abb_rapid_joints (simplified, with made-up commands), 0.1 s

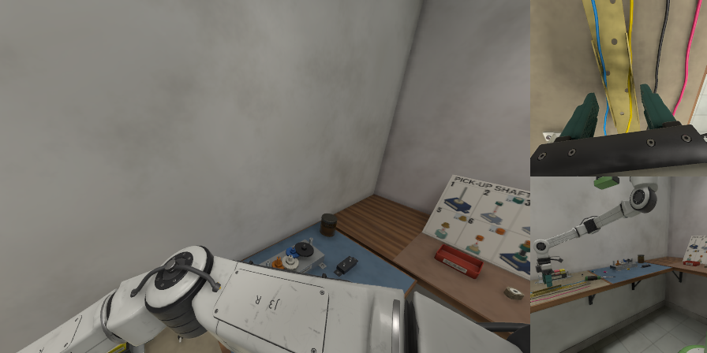R joints 2 76 -106 60 -94 69 164, 817 303 930, 0 0 -100, -97 24 0, 62. Torso joints 571. Base. Camera 493 117 1531, 51 -78 -37, -84 -55 0
MoveAbsJ [2.2,76.1,-106.1,59.8,-94.3,69.2,164.5], v10, fine, tool0;
g_MoveTo 61.9;
Set_torso [571.3];
Set_base [0.0,0.0,0.0];

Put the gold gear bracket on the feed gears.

MoveAbsJ [1.2,74.4,-106.5,57.3,-94.5,68.2,162.8], v100, fine, tool0;
